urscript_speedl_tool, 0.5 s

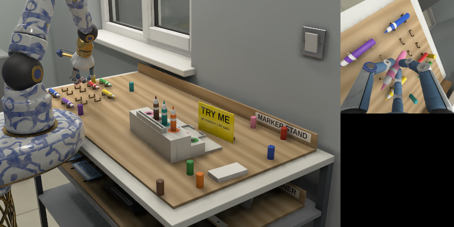R -380 516 1695, -29 85 44, 54 -23 81, 13, tips 0 -15 147, 10 7 145, -13 10 146. Base. Camera 612, -1 37 93, 100 2 0

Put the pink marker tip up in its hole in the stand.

speedl(in_tool([-0.164, -0.051, -0.172, 0.24, -0.45, 0.15]), a=5)
rq_move(255)
set_thumb([0.000, 0.002, -0.002])
set_index([0.000, 0.000, 0.000])
set_middle([-0.002, -0.001, 0.000])
set_base([0.000, 0.000, 0.000])
